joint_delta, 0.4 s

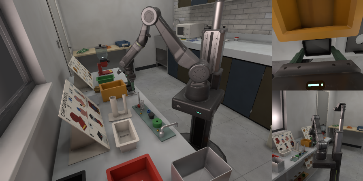R joints 72 49 86 1 46 -43, 161 -506 51, 1 1 -100, -48 -88 -1, 89. Torso joints 481. Base. Camera 923 271 564, -65 -61 -45, -65 75 -9

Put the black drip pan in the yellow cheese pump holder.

R502510491498501503491 B500500500
